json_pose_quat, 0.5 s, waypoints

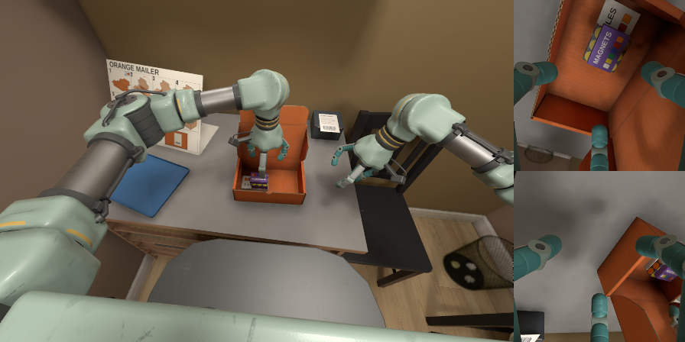R 481 -224 134, 1 32 -95, -3 95 32, 75, tips 0 -47 146, 39 23 146, -39 23 146. L 504 15 143, 2 -1 -100, 57 82 0, 85, tips 0 51 147, 44 -25 146, -43 -25 147. Base. Head 5 52. Camera 102 5 614, 61 6 -79, 9 -100 0
{"right": {"position": [0.481, -0.224, 0.134], "rotation": [0.009, -0.012, 0.986, 0.164], "gripper": 0.075, "thumb": [0.000, -0.047, 0.146], "index": [0.039, 0.023, 0.146], "middle": [-0.039, 0.023, 0.146]}, "left": {"position": [0.504, 0.015, 0.143], "rotation": [0.009, 0.297, 0.955, 0.000], "gripper": 0.085, "thumb": [0.000, 0.051, 0.147], "index": [0.044, -0.025, 0.146], "middle": [-0.043, -0.025, 0.147]}, "base": [0.000, 0.000, 0.000], "head": [0.088, 0.908]}

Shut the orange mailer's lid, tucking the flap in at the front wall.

{"right": {"position": [0.490, -0.203, 0.126], "rotation": [0.001, -0.011, 0.984, 0.177], "gripper": 0.080, "thumb": [0.000, -0.048, 0.146], "index": [0.042, 0.024, 0.146], "middle": [-0.042, 0.024, 0.146]}, "left": {"position": [0.499, -0.007, 0.184], "rotation": [0.020, -0.018, 1.000, -0.002], "thumb": [0.000, 0.051, 0.146], "index": [0.044, -0.026, 0.146]}, "head": [0.090, 0.907]}
